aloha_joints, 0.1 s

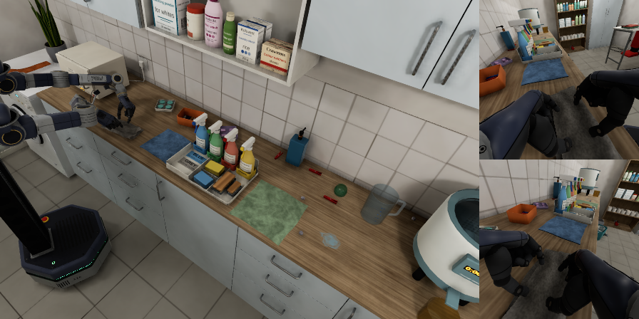R joints -14 78 -106 69 43 -94 163, 527 85 50, 43 23 -87, 49 -87 1, 37, tips 15 11 124, 15 82 126, 6 43 75, -10 40 66, -21 39 60. L joints 24 69 -75 36 112 -78 -49, 577 114 50, -42 -24 -88, -49 87 -1, 36, tips 15 -11 124, 15 -82 125, 6 -44 74, -10 -40 66, -21 -39 59. Torso joints 636. Base. Camera 334 -1471 1197, 41 58 -70, 85 -52 7
[0.423, 1.200, -1.309, 0.628, 1.957, -1.363, -0.849, 0.38, 0.015, -0.011, 0.124, 0.015, -0.082, 0.125, 0.006, -0.044, 0.074, -0.010, -0.040, 0.066, -0.021, -0.039, 0.059, -0.249, 1.359, -1.843, 1.212, 0.742, -1.635, 2.842, 0.38, 0.015, 0.011, 0.124, 0.015, 0.082, 0.126, 0.006, 0.043, 0.075, -0.010, 0.040, 0.066, -0.021, 0.039, 0.060, 0.636, 0.000, 0.000, 0.000]

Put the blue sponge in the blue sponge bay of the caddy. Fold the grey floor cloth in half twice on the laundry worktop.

[0.422, 1.197, -1.309, 0.628, 1.956, -1.361, -0.851, 0.38, 0.015, -0.012, 0.124, 0.015, -0.082, 0.125, 0.006, -0.044, 0.073, -0.010, -0.040, 0.066, -0.022, -0.039, 0.059, -0.250, 1.356, -1.845, 1.209, 0.740, -1.632, 2.843, 0.38, 0.015, 0.011, 0.124, 0.015, 0.082, 0.126, 0.006, 0.044, 0.074, -0.010, 0.041, 0.066, -0.021, 0.039, 0.060, 0.636, 0.000, 0.000, 0.000]
